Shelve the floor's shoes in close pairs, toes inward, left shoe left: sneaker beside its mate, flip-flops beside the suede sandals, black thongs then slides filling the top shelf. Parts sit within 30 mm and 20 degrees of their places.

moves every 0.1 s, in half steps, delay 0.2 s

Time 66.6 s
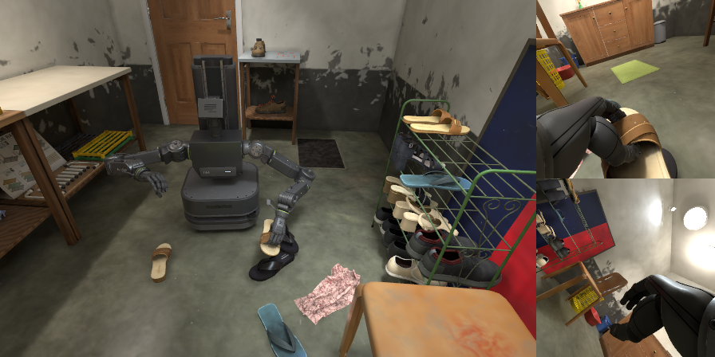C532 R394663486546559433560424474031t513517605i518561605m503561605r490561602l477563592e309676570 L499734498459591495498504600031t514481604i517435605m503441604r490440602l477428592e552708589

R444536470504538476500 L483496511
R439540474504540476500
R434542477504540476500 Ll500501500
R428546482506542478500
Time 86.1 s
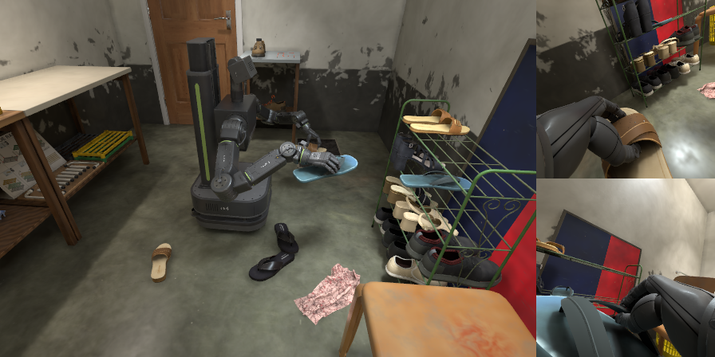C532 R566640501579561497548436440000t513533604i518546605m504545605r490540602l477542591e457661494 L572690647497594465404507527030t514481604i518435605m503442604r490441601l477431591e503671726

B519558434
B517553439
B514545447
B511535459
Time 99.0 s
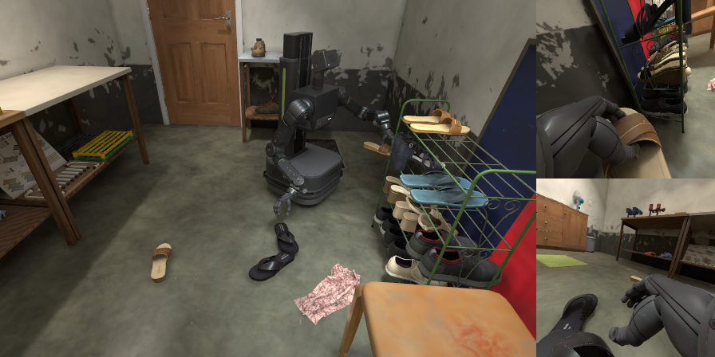C532 R520747558491577436410466472041t513512604i517566606m503567606r489567602l477569592e512698656 L680690645478594472434507575030t513481603i518435605m503442604r489441601l477430591e669671747

R495586491e505512438
R497566490e507508447
R497540492e504506466 Ll500501500
R498518497
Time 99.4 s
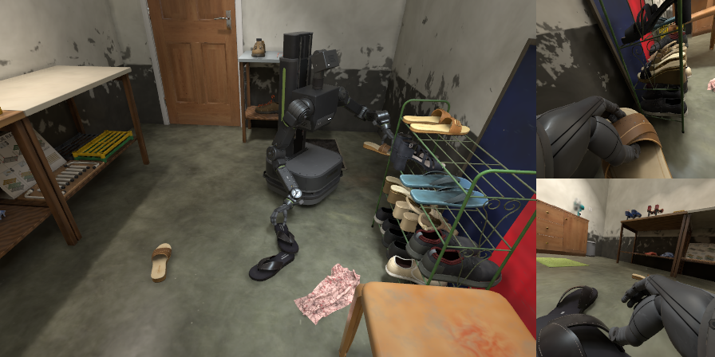C532 R517765557490572432412462473041t513512604i517566606m503567606r489567602l477569592e514700647 L680690645478594472434507575030t513481603i518435605m503442604r489441601l477430591e669671747

hold
hold
Ll500502500
R500502497
R499514486500498500500
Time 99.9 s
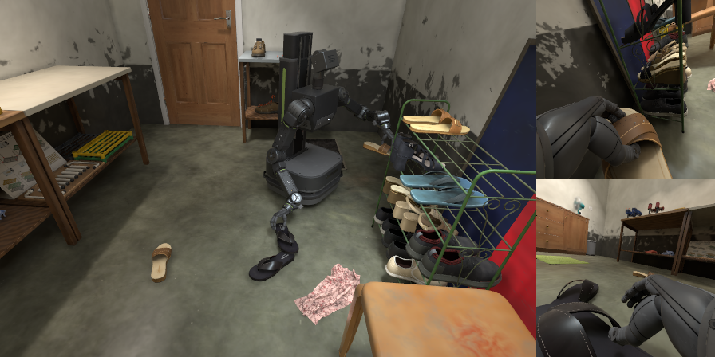C532 R516770556490573432411462473041t513512604i517566606m503567606r489567602l477569592e514701643 L680690645478594472434507575030t513481603i518435605m503442604r489441601l477430591e669671747

R498528474498498501500
R497538467498498501500
R499538466498498501500
R499526476 Ll500502500
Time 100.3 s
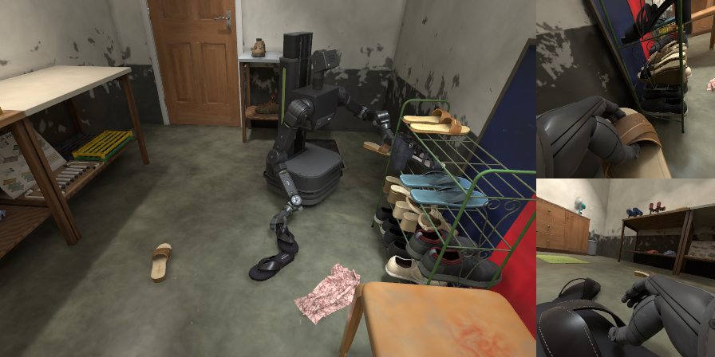C532 R516773553490572432412461472041t513512604i517566606m503567606r489567602l477569592e516702640 L680690645478594472434507575030t513481603i518435605m503442604r489441601l477431591e669671747

hold
Rt498497501
R499504498501500502500t498501501i500497500m501497500r500497500l500499500 Ll500503501
Rt498503501i500495500m501494500r500495500l500497500
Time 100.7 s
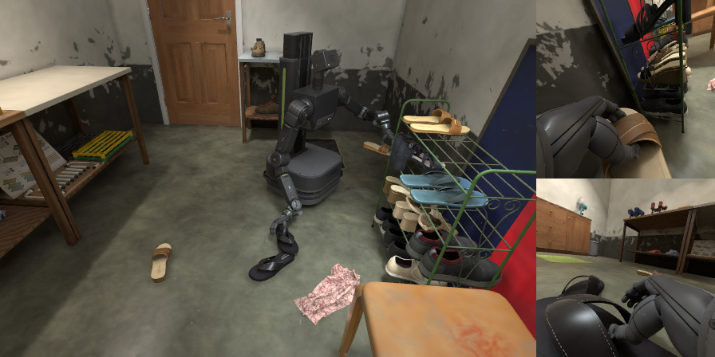C532 R516777550490572431412461472038t515516604i517566606m503567606r489567602l477569592e519703634 L680690645478594472434507575030t513481603i518435605m503442604r489441601l477431591e669671747

R500504500t498503500i500494500r500495500 Ll500502500
R500504500t497504500i500494500m500494500r500495500l500497500 Ll501501500
Rt497504500i500494500m500494500r500494500l500497500
Ri500494500m500494500r500495500l500497500 Ll500502500
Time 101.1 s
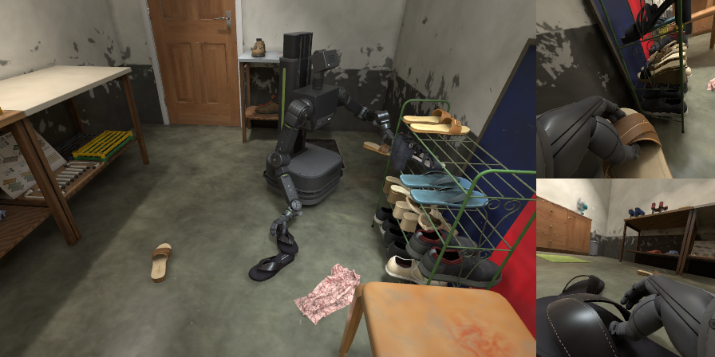C532 R516777549490572431413461472029t515520605i517561606m504561606r489562602l477566592e520703633 L680690645478594472434507575030t513481603i518435605m503442604r489441601l477431591e669671747

Rt498503500i500494500m500494500r500494500l500497500 Ll500502500
Rt498503500i500499500m500494500r500494500l500496500
Rt498503500m500494500r500494500
Rt499504500m500494499r500494500l500496500
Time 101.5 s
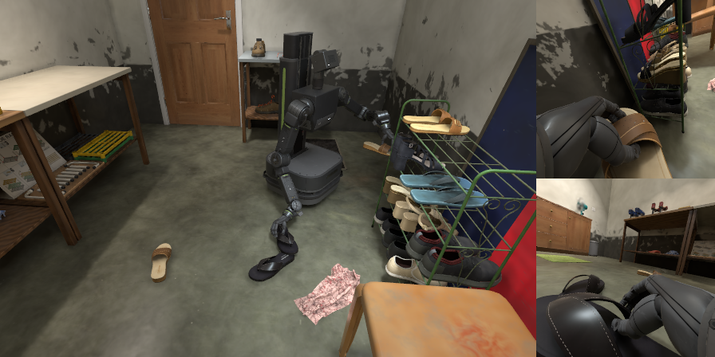C532 R516778549490572431413460472018t514524605i517555606m504554606r489555602l477562592e520703633 L680690645478594472434507575030t513481603i518435605m503442604r489441601l477431591e669671747

Rt499504500m500499499r500494500l500495500
Rt500504500r500494500l500495500
Rt500505500r500494500l500494500
Rt500505500l500494500
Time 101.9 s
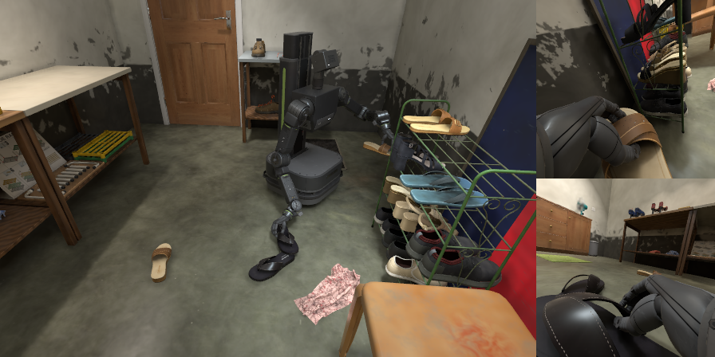C532 R516778549490572431413460472012t513529605i517556606m504551606r489547603l477557592e520703633 L680690645478594472434507575030t513481603i518435605m503442604r489441601l477431591e669671747

Rt500505500l500494500
Rt500505500l500494500
Rt500505498i500495499m500498500r500504500l500498500
Rt501511495i500491498m500496499
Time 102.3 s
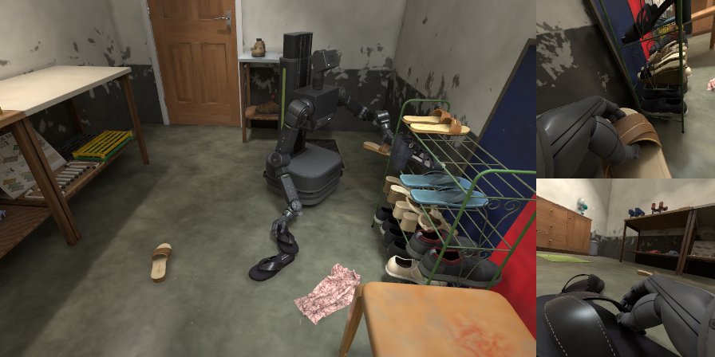C532 R516778549490572431413460472007t513534605i517556606m504551605r489543603l476550592e520703633 L680690645478594472434507575030t513481603i518435605m503442604r489441601l477431591e669671747

Rt502515493i500489497m500495498
Rt501508496i500494498m500497498
R499500498t501509496i500494498m500496498r500499500l500499500
hold
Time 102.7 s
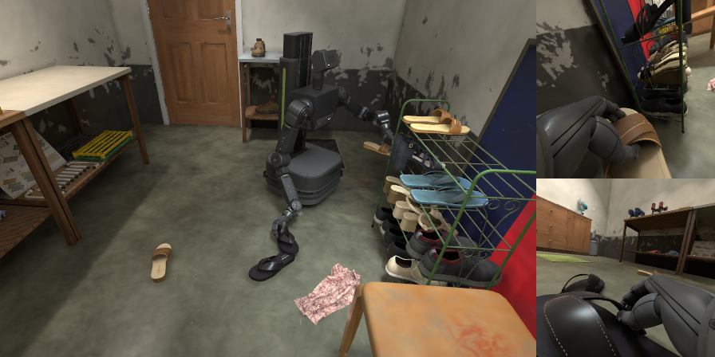C532 R516778549489572431413460472002t513537604i518553605m504550605r489546603l476548592e520703633 L680690645478594472434507575030t513481603i518435605m503442604r489441601l477431591e669671747

hold
hold
R502500499
R500502497
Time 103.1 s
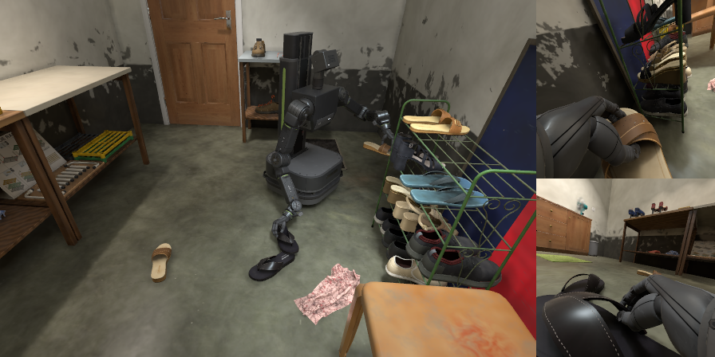C532 R516778549489572431413460472002t513537603i518552605m504549605r489545603l476547592e520703633 L680690645478594472434507575030t513481603i518435605m503442604r489441601l477431591e669671747

hold
hold
hold
hold
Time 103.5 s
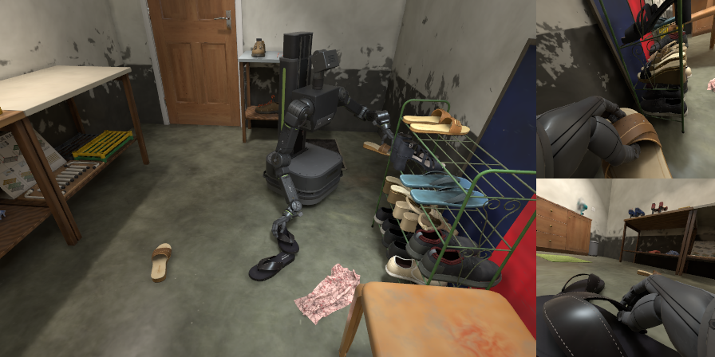C532 R516778549489572431413460472001t513537603i518552605m504549605r489545603l476547592e520703632 L680690645478594472434507575030t513481603i518435605m503442604r489441601l477431591e669671747

R499502498
hold
hold
hold
R500476500
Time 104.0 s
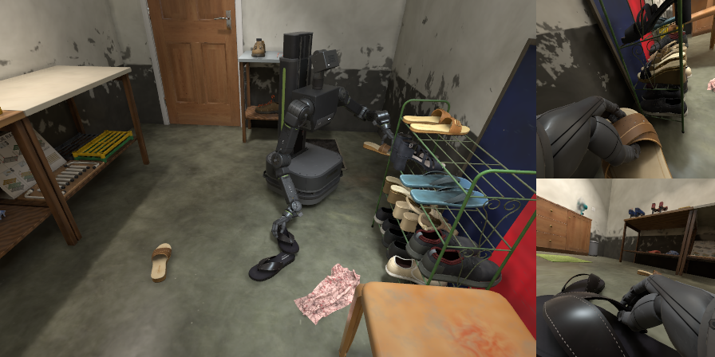C532 R516778549489572431413460472001t513537603i518552605m504549605r489545603l476547592e521703632 L680690645478594472434507575030t513481603i518435605m503442604r489441601l477431591e669671747

R500450500
R502422499
R504404499500498500500
R514392492499494498500t504512495m500495498r501498499
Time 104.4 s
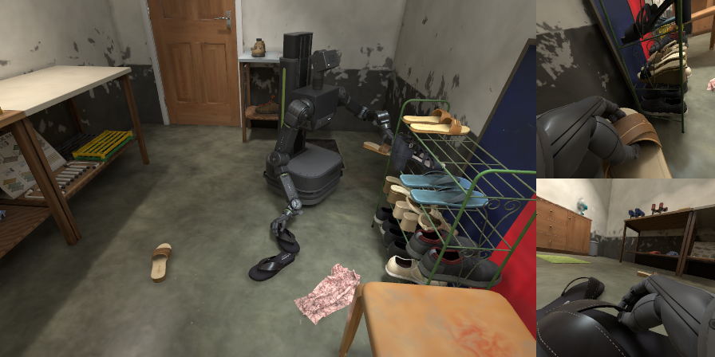C532 R516773549489572431413460472001t512536603i518550604m503550605r489546603l476547592e518702634 L680690645478594472434507575030t513481603i518435605m503442604r489441601l477431591e669671747

R521384484499490498500t504513495m500494498e455478530
R533380474497486500500t504515494i499495499e458480515
R543376467497484500500r500498499e463482501
R550378464497482500500e470484490
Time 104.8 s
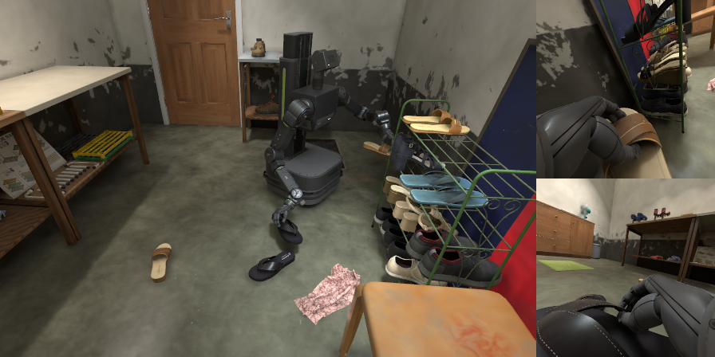C532 R518755547492572431414461469001t512536603i518550604m503549605r490545602l476547592e510699642 L680690645478594472434507575030t513481603i518435605m503442604r489441601l477431591e669671747

R552376462499480498500e476488486
R553378464499480498500i500495498e495498491
R550376464499480498500e506504488 Lt500493499
R550376464497480500500e521510484
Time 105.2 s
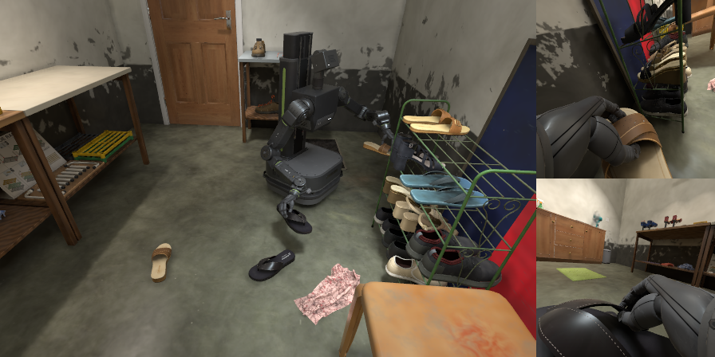C532 R527733541500572431417461460001t512536604i517550605m503549605r490545602l476547592e505696641 L680690645478594472434506575030t513481603i518435605m503442604r489441601l477431591e669671747

R552376462497480500500e522510473
R553378464497480500500e538518468
R556378464499480498500e559526465
R559380465499480498500e577530458
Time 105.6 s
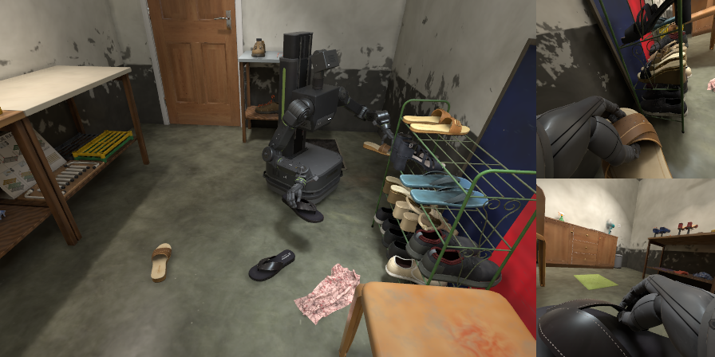C532 R537712534508572431423461450001t512536604i517550605m503549605r490545602l476547592e507698639 L680690645478594472434507575030t513481603i518435605m503442604r489441601l477431591e669671747

R560380466499480498500e584526445
R563382467497482500500e584518432
R565382467497482500500e591510422
R570384469498482501500e600500417
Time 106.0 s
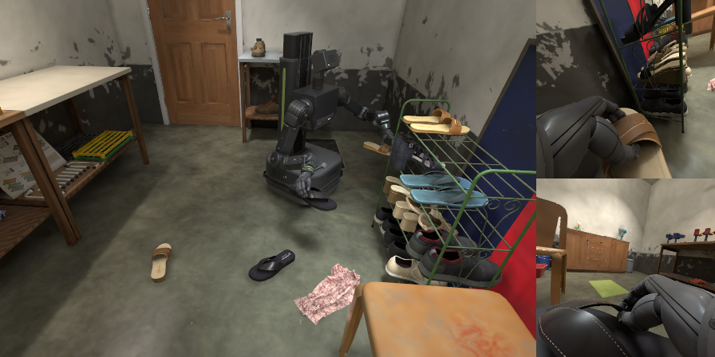C532 R548691528517572432429461442001t512536604i517550605m503549605r490545602l476547592e519702631 L680690645478594472434507575030t513481603i518435605m503442604r489441601l477431591e669671747

R572386469498480501500t505514494m501494497e605490414
R575388470499480498500e612480413
R575388470499482498500e640468422
R576388471499482498500e665454435
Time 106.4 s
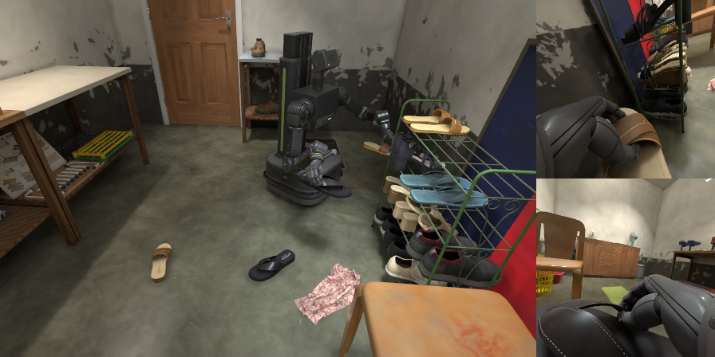C532 R560671522523571434436460434001t512536604i517550605m504549605r490545602l476547592e536703617 L680690645478594472434507575030t513481604i518435605m503442604r489441601l477431591e669671747

R579388472497482500500e678434448
R582390472497482500500e667418457
R582390472497482500500e645408461
R583392474497482500500e621402464
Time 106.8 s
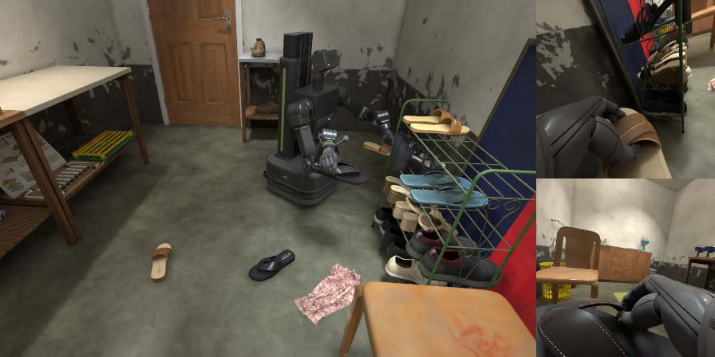C532 R574653517531571436443460428001t513536604i517550604m504549605r490545602l476547592e562695604 L680690645478594473434506575030t513481603i518435605m503442604r489441601l477431591e669671747

R586392474499482498500e600398466
R586394474499482498500e581398468
R586394474497482500500e565400470
R587396475497482500500e551402471
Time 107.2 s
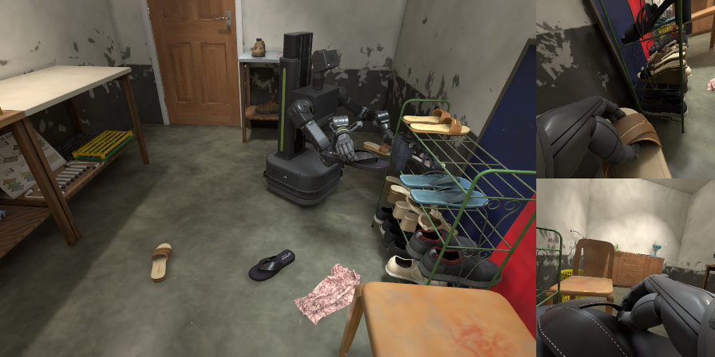C532 R590634512537570440452459423001t513536604i517550604m504549605r490545602l476547592e585679598 L680690645478594472434507575030t513481604i518435605m503442604r489441601l477431591e669671747

R587396475497482500500e537404469 Lr501502500
R587396475499482498500e524406466
R587398475499484498500 Li499505499
R589398474499484498500
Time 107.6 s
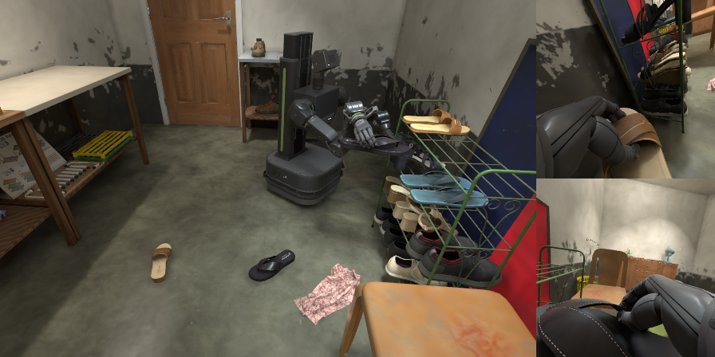C532 R606616508543570444461458418001t513536604i517550604m504549605r490545602l476547592e595661593 L680690645478594472434507575030t513481603i518435605m503442604r490441601l477431591e669670747

R589400474499484498500
R587402475499484498500
R581408478499484498500
R568424480499486498500
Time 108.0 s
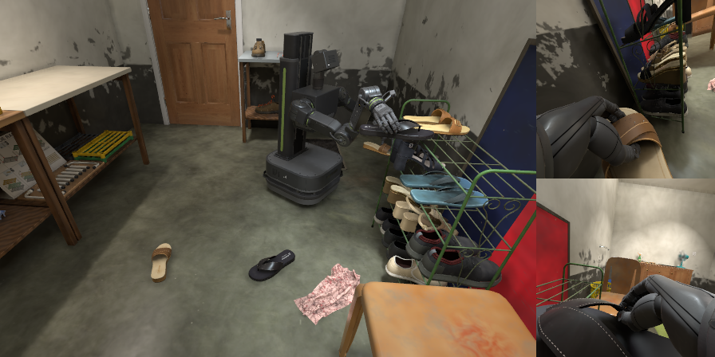C532 R622599503549570448469458415001t513536604i517550605m504549605r490545602l476547592e599643587 L680690645478594472434507575030t513481603i517435605m503442604r490441602l477431591e669671747

R552442485499490498500
R528466491
R512484496
Li501505500r500503499
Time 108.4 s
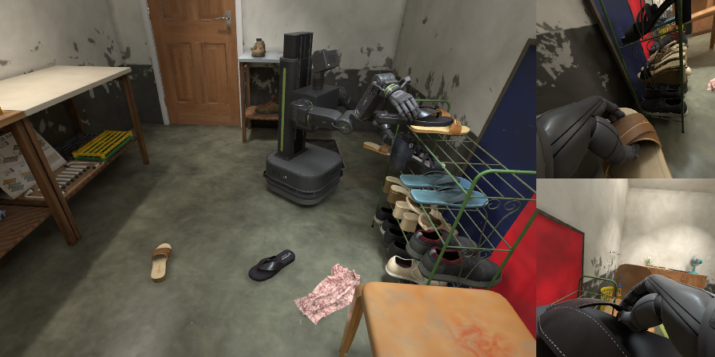C532 R634586500552570451476457413001t513536604i517550605m504549605r490545602l476547592e598626585 L680690645478594472434507575030t513481603i517435605m503442604r490441602l477431591e669671747

hold
hold
Rt505514494i500496499r500499499 Lr500502500 B501500500
B508497500
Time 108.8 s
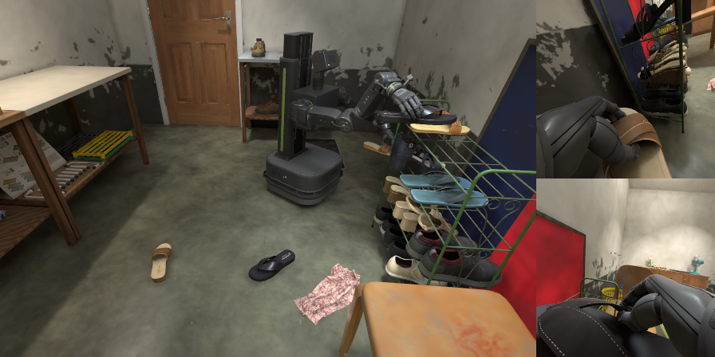C532 R635585500553570451476457413001t513536604i517550604m504549605r490545602l476547592e598623585 L680690645478594472434507575030t513481603i517435605m503442604r490441601l477431591e669671747

B521491500
B534485500
B545480500
Lr500503499 B550478500
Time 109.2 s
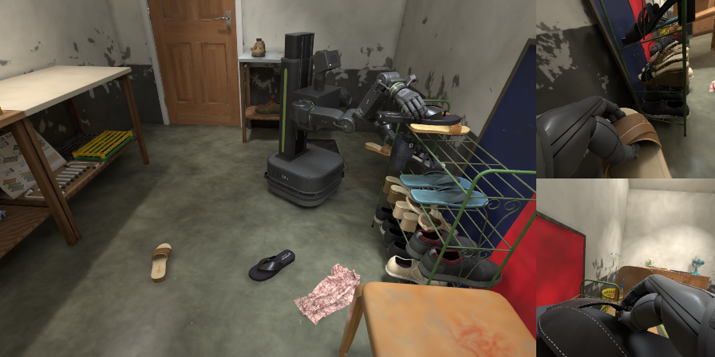C532 R638585495553569451476457413001t513536604i518550605m504549605r490544601l476547592e600623581 L683690639478594472434507575030t513481603i517435605m503442604r490441602l477431591e671671743

B551477500
B546479500
B538483500
B525489500
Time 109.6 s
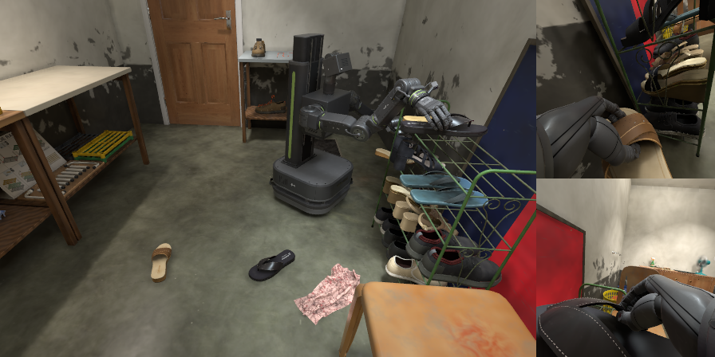C532 R648585472553570451476457413001t513536604i518550605m504549605r490544601l476547592e609623561 L693690617478594472434506575030t513481603i517435605m503442604r490441601l477431591e681671723

B511496500
hold
hold
hold
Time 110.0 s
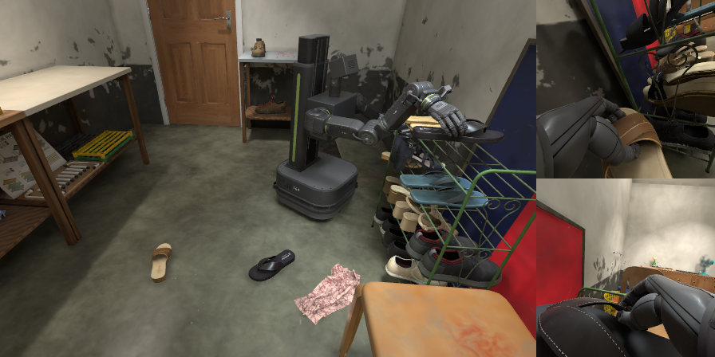C532 R652585463553570451476458413001t513536604i518550605m504549605r490544601l476547592e614623549 L697690608478594473434506575030t513481603i517435605m503442604r489441601l477431591e686671711

Rt504514494m500493496
hold
hold
R514500512501496502500
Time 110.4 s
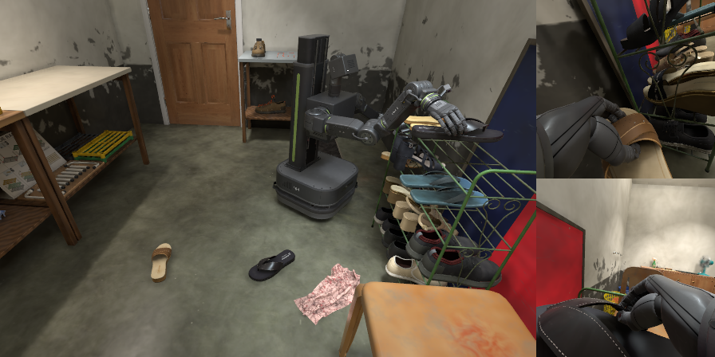C532 R652585464553570451476457413001t513536604i518550605m504549604r490544601l476547592e614623549 L697690609478594472434506575030t513481603i517435605m503442604r489441601l477431591e686671711

R534504524502492503500
R559508540504488505500e514500515
R574514549505486506500e511502511
R578526551509484508500e504508505 Lt499493499
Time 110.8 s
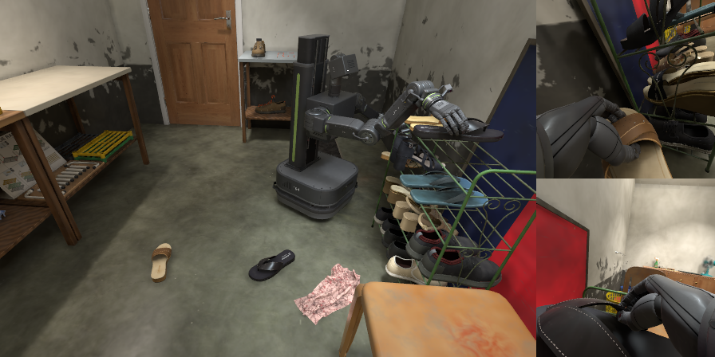C532 R655586466553571453479458412001t513536604i518550605m504549604r490544601l476547592e615623550 L697690609478594472434507575030t513481603i517435605m503442604r489441601l477431591e686671711

R574540546512484509500e502512503
R565554528509488505500e500522500 Lr501502500
R554566511e499536498
R537564502
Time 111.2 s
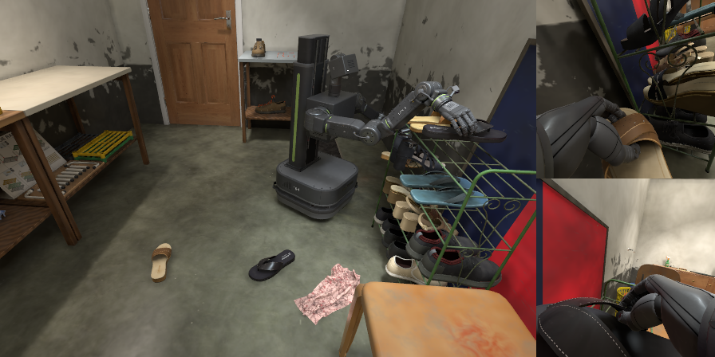C532 R669591475553575462489461409001t513536604i518550605m504549604r490544601l476547592e617625552 L697690609478594472434507575030t513481603i517435605m503442604r490441601l477431591e686670711

R522558498
R508546501 Lt500493499
R503538500
R498522501
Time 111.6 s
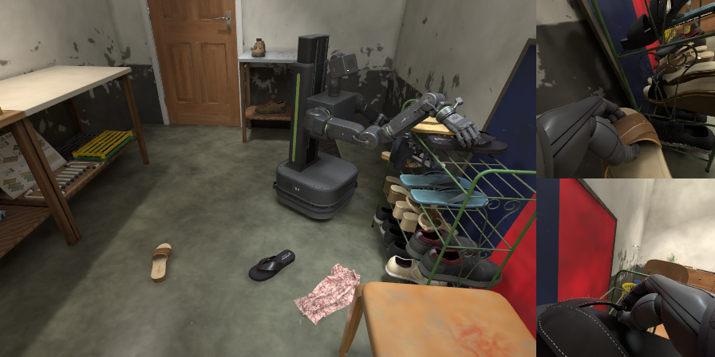C532 R676603476554576463491462408001t513536604i518550605m504549604r490544601l476547592e617631552 L697690609478594472434507575030t513481603i517435605m503442604r490441601l477431591e686670711

hold
hold
hold
R497498500t502511496i500497499m500495498 L511504514504496502500r500503500
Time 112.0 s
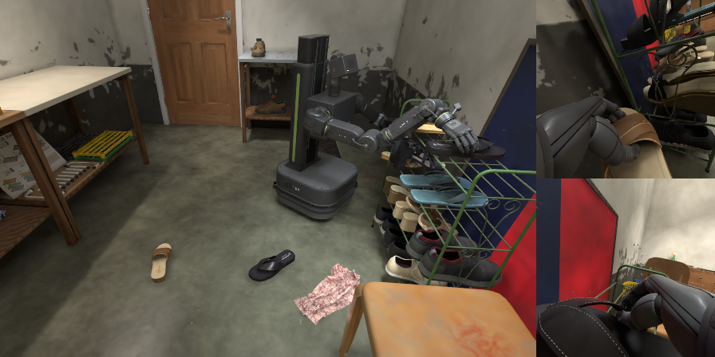C532 R676607476554576463491462408001t513536604i518550605m504549604r490544601l476547592e617636552 L697690609478594472434507575030t513481603i517435605m503442604r490441601l477431591e686670711

R498498501t501504499i500499500m500498500 L523510530506490505500
Rt500499500i500501500m500501500r500501500l500501500 L537518547511484507500
Ri500502500m500501500r500502500l500502500 L545524559512480509500
Rt501499500i500502500m500502500r500502500l500503500 L549526563513480507500
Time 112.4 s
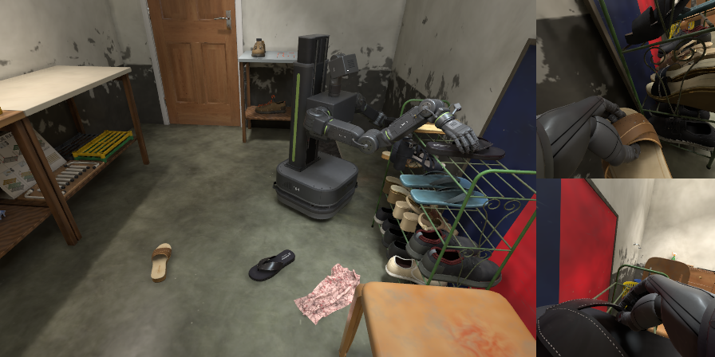C532 R676607475554576463491462408002t513535604i518550605m504549605r489544601l476547592e617636552 L699691612477594474431504572030t513481603i517435605m503442604r490441602l477431591e686669713

Rt501499500i500503500m500503500r500503500l500503500 L548524562513480507500
Rt501493499i500506500m500506500r500507500l500506500 L539520551512484506500
R496496501t500483499i500511500m500512500r500514500l500510500 L531514540509486505500
R486484508t499485500m499510501r500512501 L518508524r500504499
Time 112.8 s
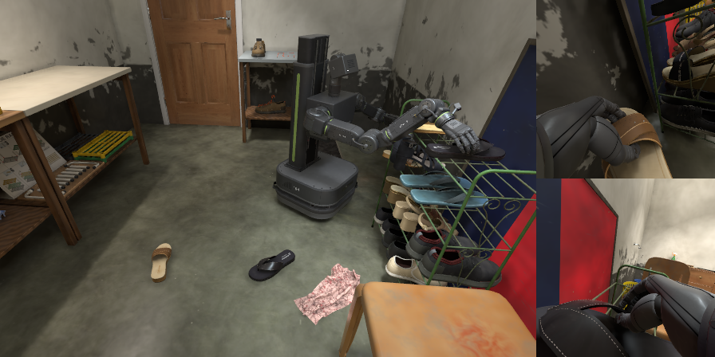C532 R676607476554576464491462408008t513532604i518553605m504552604r489548601l476551592e617636552 L707696623476594478423495564030t513481603i517435605m503442604r490441602l477431591e685664720

R475468514i500504501m499505501r500508501l501508500
R465452520l501505499
R458442520t500497500i500501500m500501500r500504500l500505499e506478505 Lr500503499
R445430514497498500500t500495501i500504500m500505500r500506500l500507500e517464515
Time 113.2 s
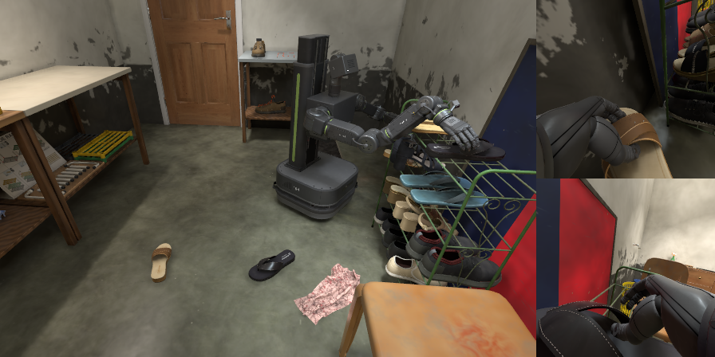C532 R674603477554576464491462408033t513517604i518563606m503562605r489561602l477561592e617635552 L711698627475595479420492560030t513481603i517435605m503442604r490441602l477431591e684661723

R437428501494494499500l500505500e518460517
R431448467486488498500t500497500i500503500l500503500e491478489
R433482436480482498500e465510461 Le500504497
R439514418476482496500
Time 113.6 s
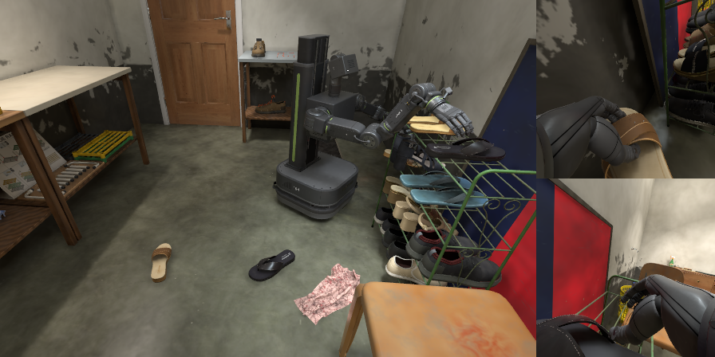C532 R665592479555575463493460408041t512512605i518566606m503566605r489566602l477568592e619630554 L711698627475595479420492560030t513481603i517435605m503442604r490441601l477431591e685661723

R444528422476482496500
R455530436479486496500e457544465
R466526453485490497500e456538466 L498498501
R481516472490494497500
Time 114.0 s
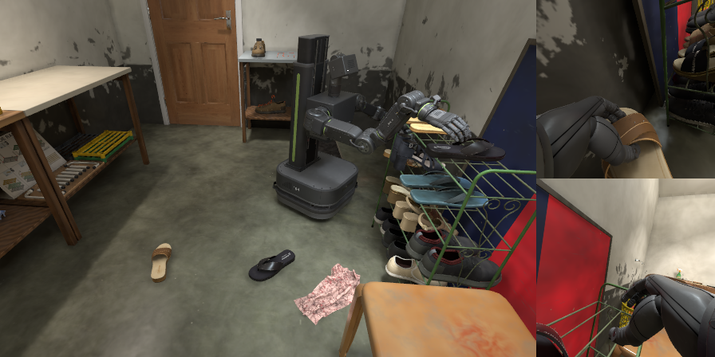C532 R655593466561569460502449414042t512512604i518567606m503567605r489567602l477569592e613633547 L711698627475595479420492560030t513481603i517435605m503442604r490441601l477431591e685662723

R490508487
hold
hold
hold
